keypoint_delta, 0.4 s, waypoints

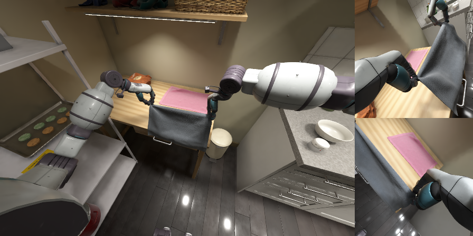R 194 491 454, 1 94 -34, -3 34 94, 0, tips 19 51 152, 29 70 155, 6 67 153. L -180 502 585, 15 99 9, -86 17 -49, 0, tips 21 -51 152, 28 -70 155, 6 -65 152. Base. Head 12 48. Camera 1507, 0 74 67, 100 0 0

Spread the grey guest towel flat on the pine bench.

R517547547494496492496497491t505525489i501482492m501495498 L514541543495501499504499501t503477490i500519492m501505498 B500500500
